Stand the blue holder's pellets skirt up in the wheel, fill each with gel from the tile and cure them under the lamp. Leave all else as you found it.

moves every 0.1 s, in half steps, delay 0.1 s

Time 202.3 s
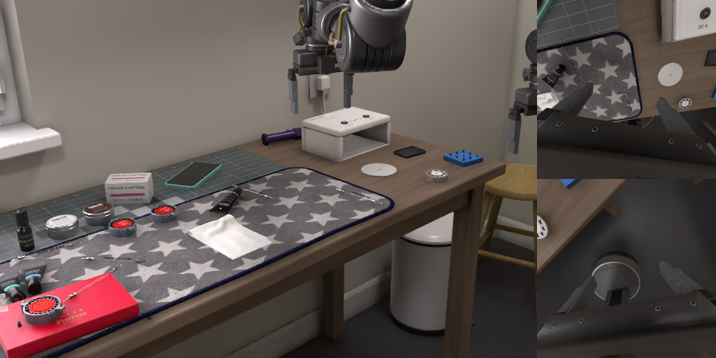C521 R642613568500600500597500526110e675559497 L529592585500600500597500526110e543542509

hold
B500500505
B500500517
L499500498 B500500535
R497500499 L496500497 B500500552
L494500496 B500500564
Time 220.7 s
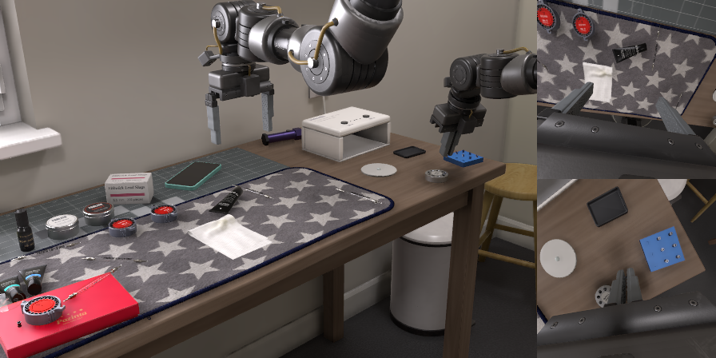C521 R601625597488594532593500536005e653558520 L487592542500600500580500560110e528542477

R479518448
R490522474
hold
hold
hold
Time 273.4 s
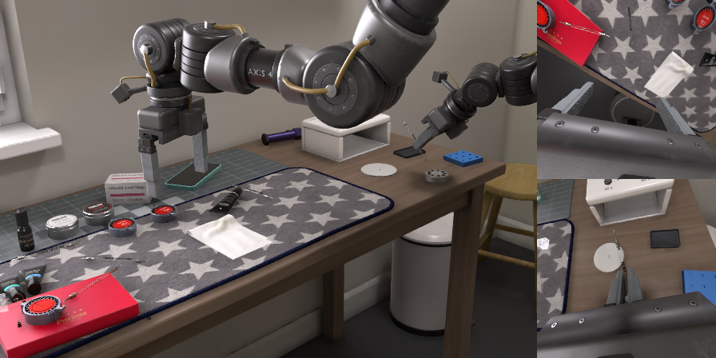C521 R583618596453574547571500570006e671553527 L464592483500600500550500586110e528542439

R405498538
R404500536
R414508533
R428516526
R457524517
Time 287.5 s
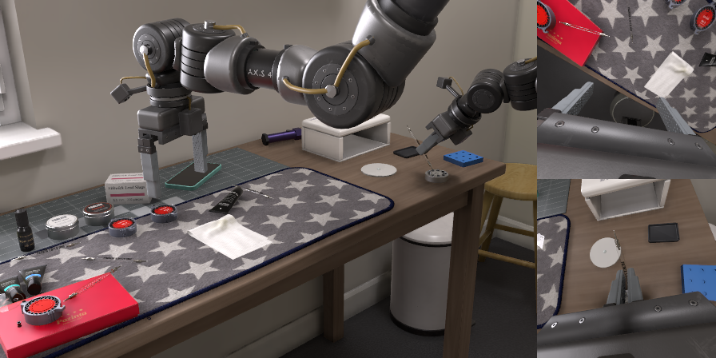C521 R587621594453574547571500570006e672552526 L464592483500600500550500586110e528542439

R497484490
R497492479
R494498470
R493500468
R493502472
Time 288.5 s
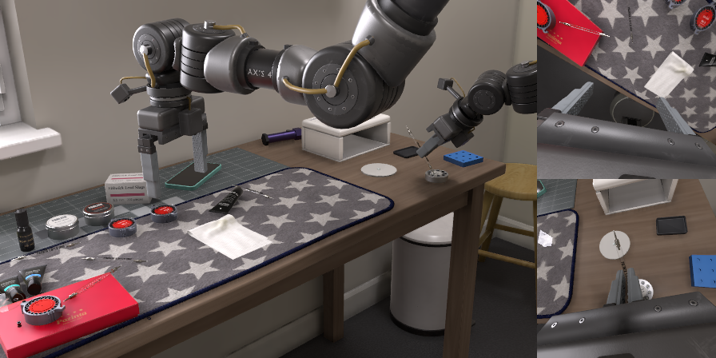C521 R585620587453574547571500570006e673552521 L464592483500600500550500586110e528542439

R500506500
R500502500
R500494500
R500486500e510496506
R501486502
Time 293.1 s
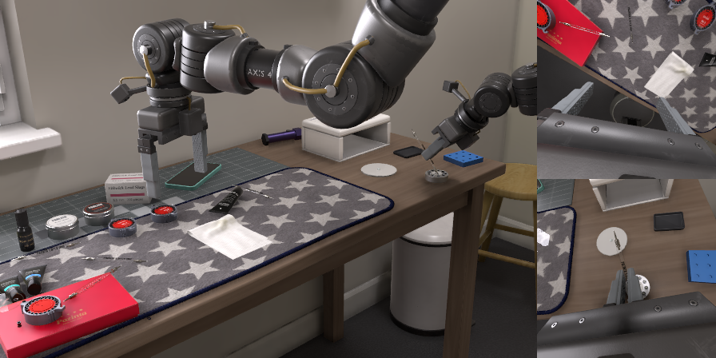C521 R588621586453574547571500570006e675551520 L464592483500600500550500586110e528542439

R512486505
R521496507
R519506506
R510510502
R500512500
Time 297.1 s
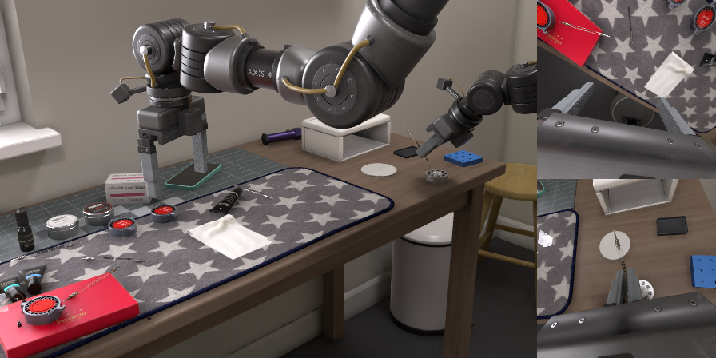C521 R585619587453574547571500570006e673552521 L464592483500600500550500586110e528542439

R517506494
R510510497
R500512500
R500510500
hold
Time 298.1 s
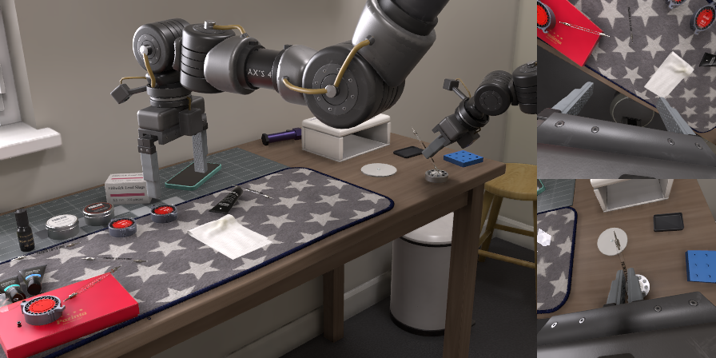C521 R588619585453574547571500570006e675551520 L464592483500600500550500586110e528542439

hold
hold
hold
R485496510
R467494523
R440494541
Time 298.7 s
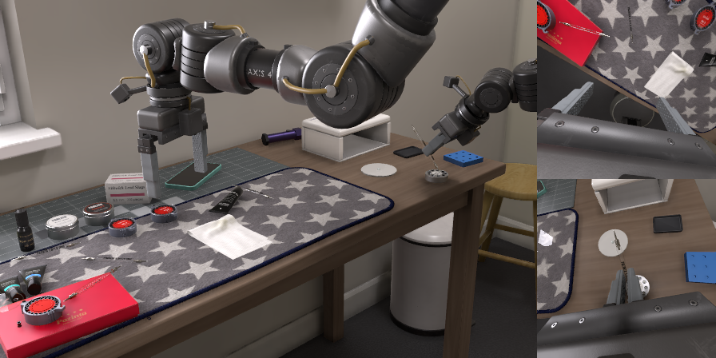C521 R587618586453574547571500570006e675551520 L464592483500600500550500586110e528542439

R419498553
R405500562
R404502563
R411504559
R423512548
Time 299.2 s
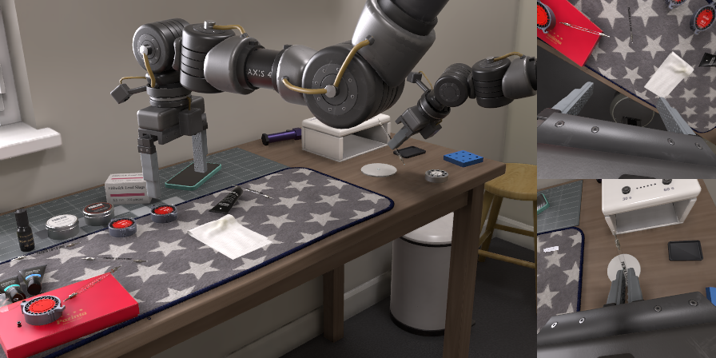C521 R568618599453574548571500570006e657556531 L464592483500600500550500586110e528542439

R452522530
R478532513
R498526501
R502512499
hold
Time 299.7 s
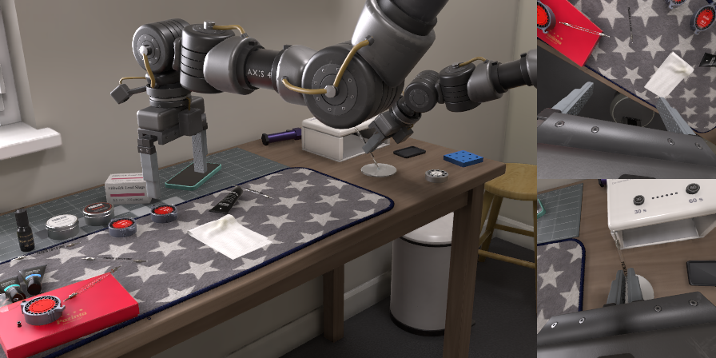C521 R558623606453574547571500570006e644557538 L464592483500600500550500586110e528542439

hold
hold
R504482498
R513466494
R542464477
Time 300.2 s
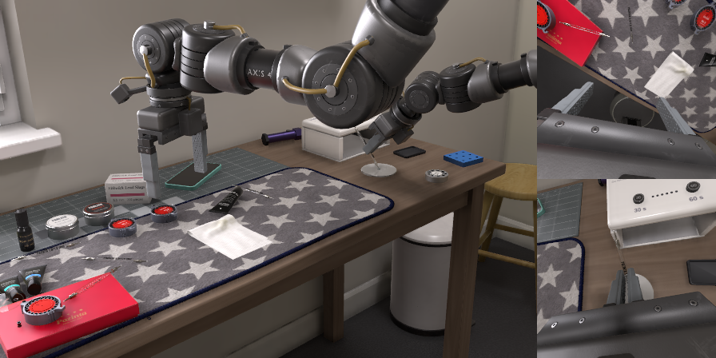C521 R558622605453574547571500570006e645557538 L464592483500600500550500586110e527542439

R573478458
R595492445e599486456
R601496442
R601500442
R595502445
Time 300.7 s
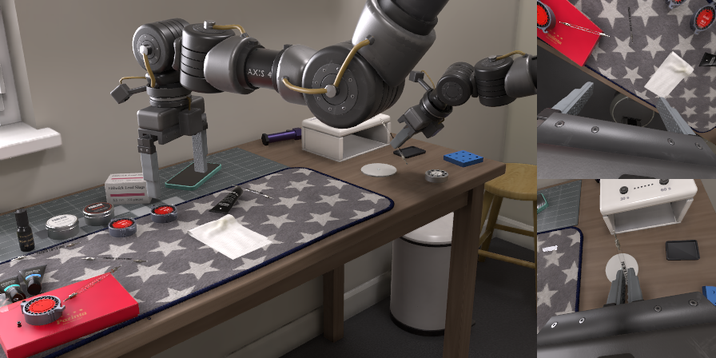C521 R575617596453574547571500570006e663555529 L464592483500600500550500586110e527542439

R573506458
R550510471
R524508486
hold
hold
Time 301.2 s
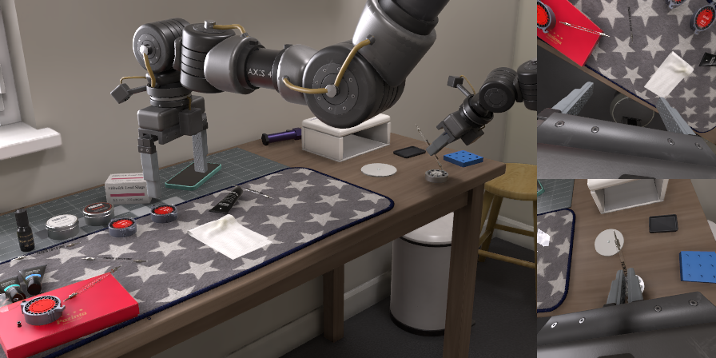C521 R591619586453574548571500570006e678550521 L464592483500600500550500586110e527542439

hold
hold
R500504500
R500510500
R500512500
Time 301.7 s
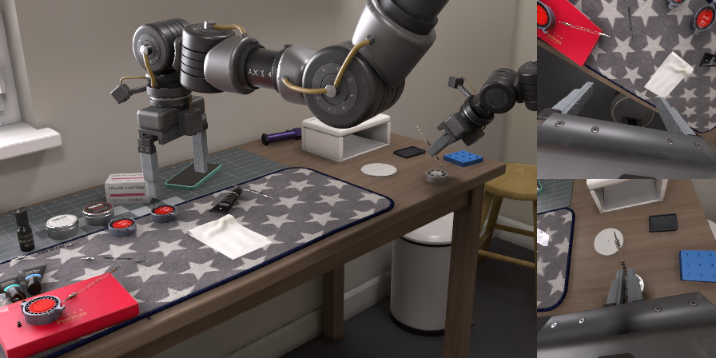C521 R591619587453574548571500570006e678550521 L464592483500600500550500586110e528542439

R500510500
hold
hold
R499490498
R499480498
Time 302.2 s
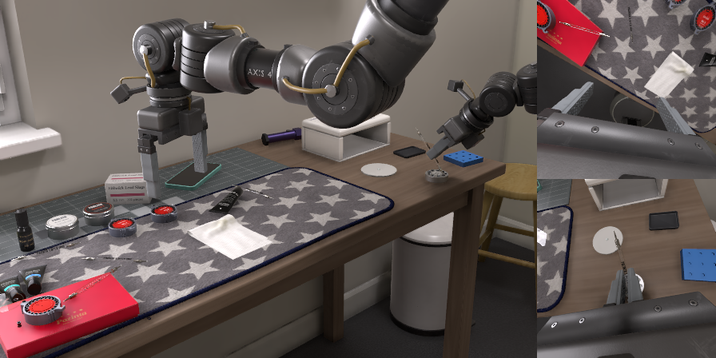C521 R591621587453574547571500570006e677550521 L464592483500600500550500586110e528542439

R493474490
R485476478
R475480468
R474484466
R481492476
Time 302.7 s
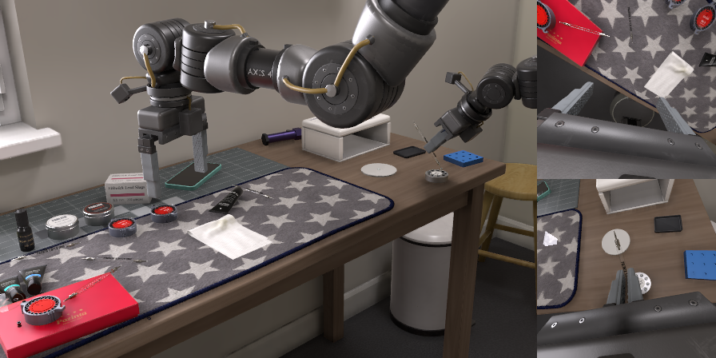C521 R588615582453574547571500570006e677550518 L464592483500600500550500586110e528542439

hold
hold
R501500502
hold
R503500505
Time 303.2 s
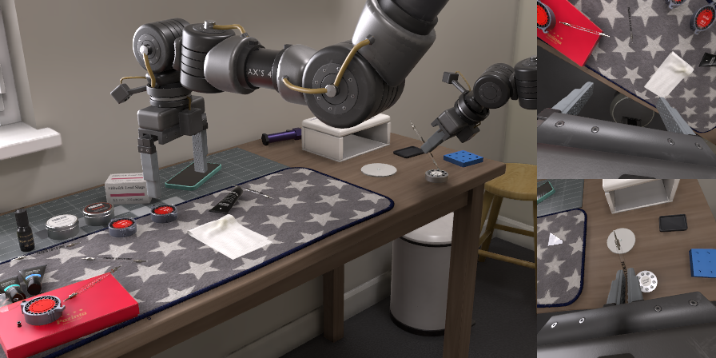C521 R586615580453574547571500570006e675551515 L464592483500600500550500586110e528542439

R509504514
R520508528
R531514541
R532516542
R522518532
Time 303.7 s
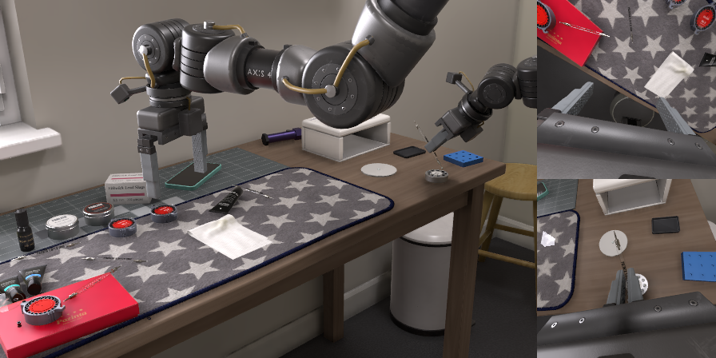C521 R590617586453574548571500570006e677550519 L464592483500600500550500586110e528542439

R512512516
R505506506
hold
hold
hold
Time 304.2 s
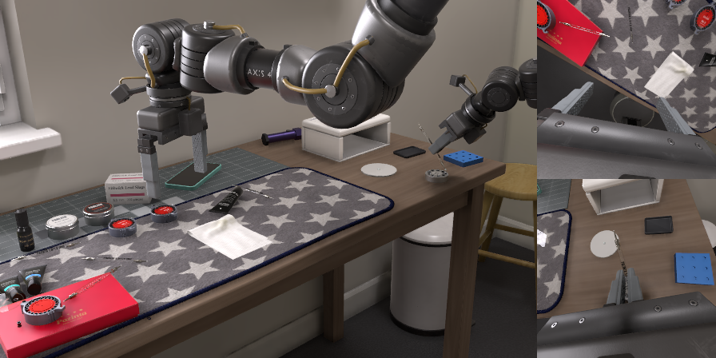C521 R592619589453574547571500570006e679549523 L464592483500600500550500586110e528542439

R500506500
R500510500
R500512500
R500508500
hold
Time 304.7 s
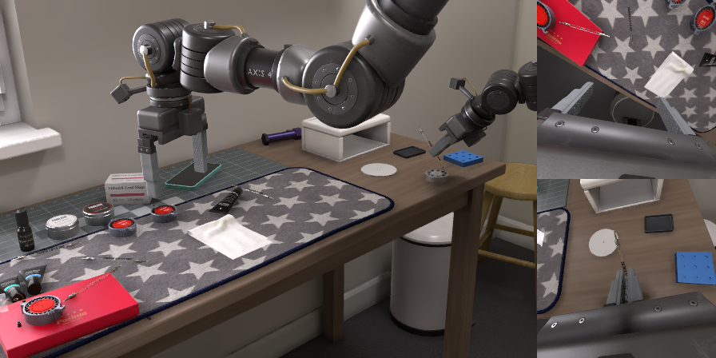C521 R593620589453574547571500570006e678550523 L464592483500600500550500586110e528542439

hold
R500492500
R498482501
R493482512
R488492521
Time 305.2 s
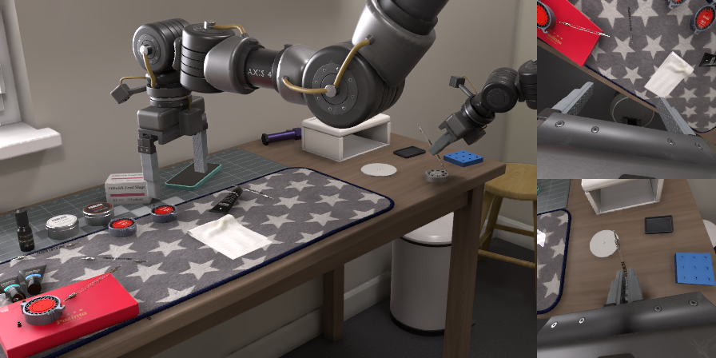C521 R592619589453574547571500570006e678550523 L464592483500600500550500586110e528542439

R486500527
R489504523
R492508515
R497510504
R499510498
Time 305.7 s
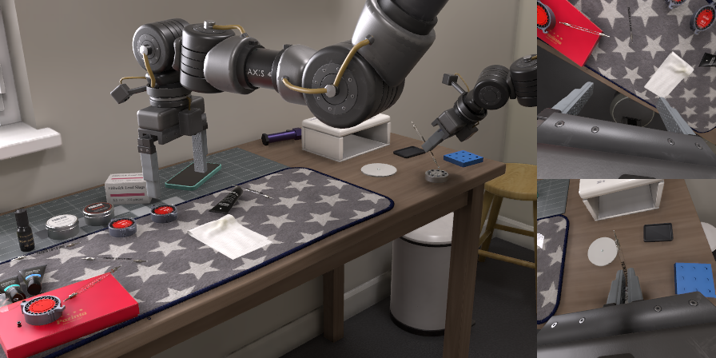C521 R590619595453574547571500570006e676551527 L464592483500600500550500586110e528542439

R499508498
R500506500
R500502500
R500492500
R499482498
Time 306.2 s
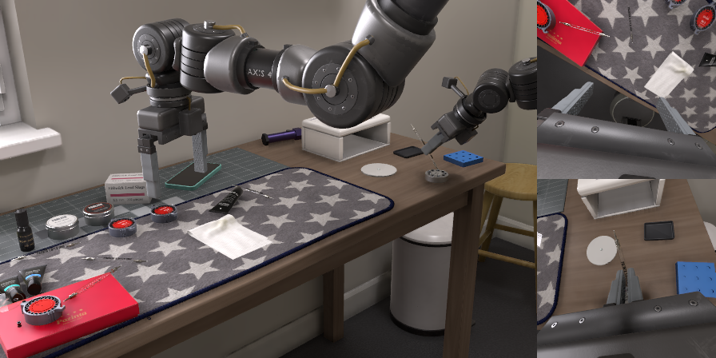C521 R590621594453574547571500570006e675551527 L464592483500600500550500586110e528542439

R489486501
R479494502
R480506501
R491510500
R499512498
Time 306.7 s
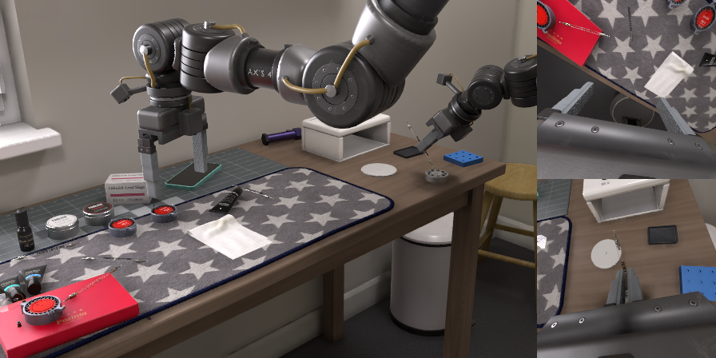C521 R587619594453574547571500570006e673552527 L464592483500600500550500586110e528542439

R500508500
R502506499
R500500500
R500492500
R497482499
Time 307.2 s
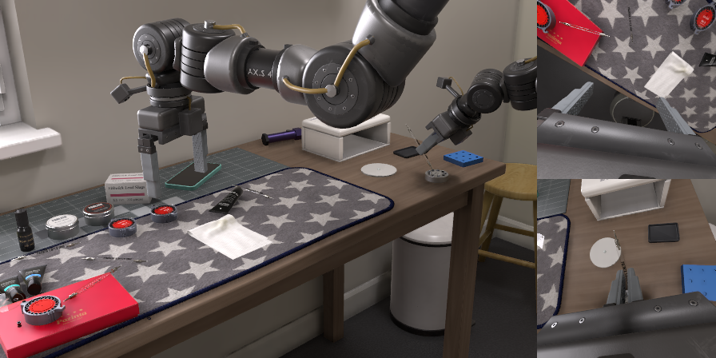C521 R587621594453574547571500570006e673552527 L464592483500600500550500586110e528542439

R490486494
R485496487
R485506487
R493508495
R499510498
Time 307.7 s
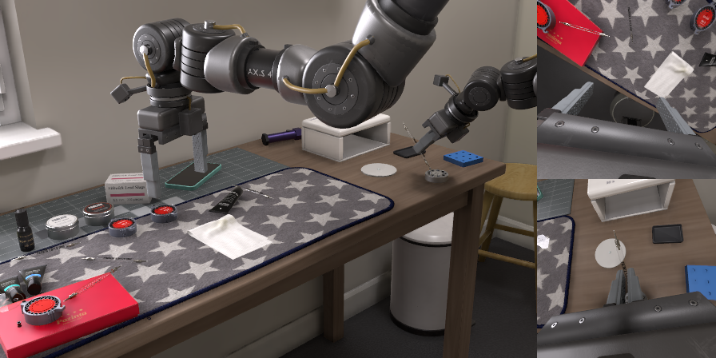C521 R584619593453574548571500570006e672552526 L464592483500600500550500586110e528542439

R502510499
R502508499
R500502500
R500490500
R499482498
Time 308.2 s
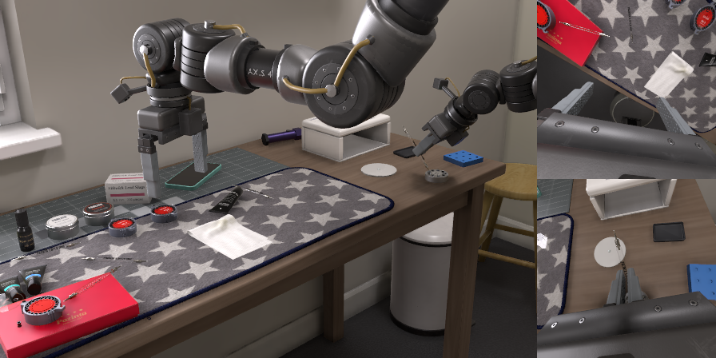C521 R584621592453574547571500570006e671553526 L464592483500600500550500586110e528542439

R498486487
R497496479
R496506482
R498510492
R499512498
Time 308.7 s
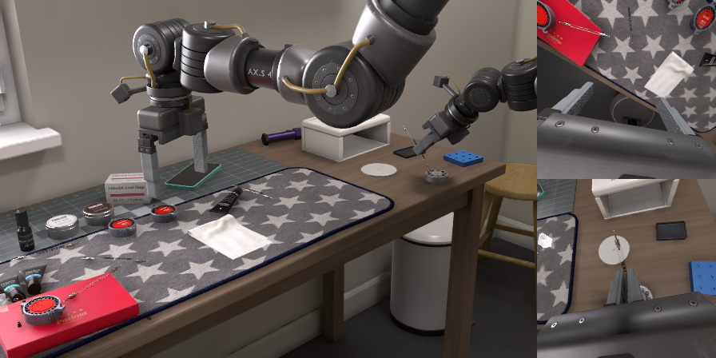C521 R584619589453574547571500570006e672553524 L464592483500600500550500586110e528542439

R500510500
hold
hold
R501494502
R501486502
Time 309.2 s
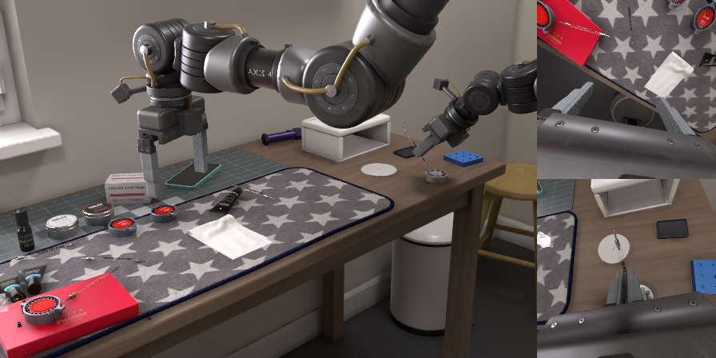C521 R584620589453574547571500570006e671553524 L464592483500600500550500586110e528542439

R499486503
R500492500
hold
hold
hold
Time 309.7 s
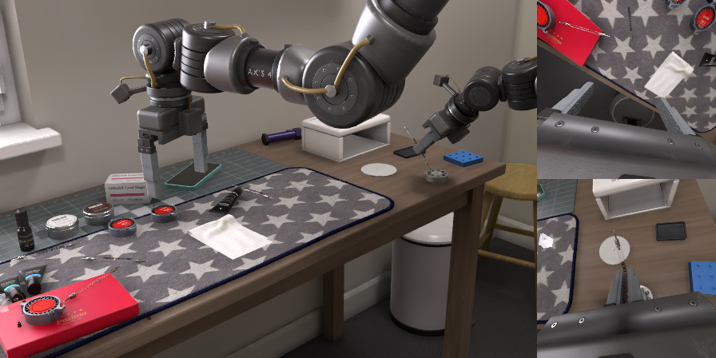C521 R584618589453574547571500570006e672553523 L464592483500600500550500586110e528542439

R488496508
R473494518
R447494533
R428498544
R414500553
R413502554
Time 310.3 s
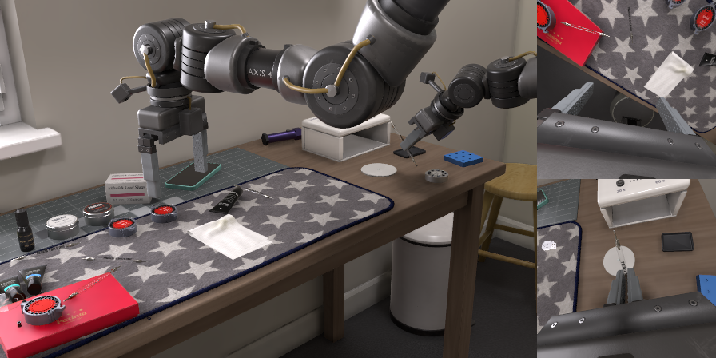C521 R575617595453574548571500570006e664555528 L464592483500600500550500586110e528542439

R423508547
R438514537
R464524522
R485528510
R498522501
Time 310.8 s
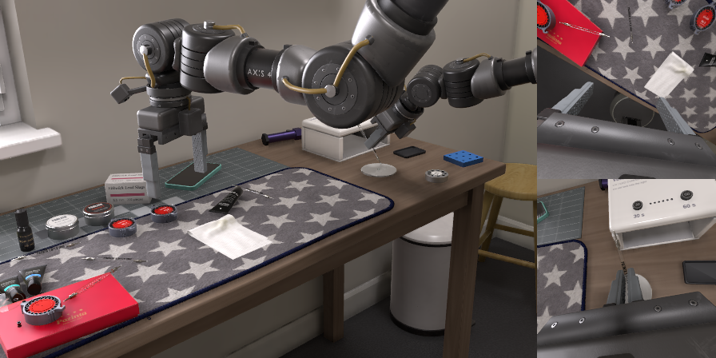C521 R558620605453574547571500570006e646557538 L464592483500600500550500586110e528542439

R502510499
hold
R502502499
hold
hold
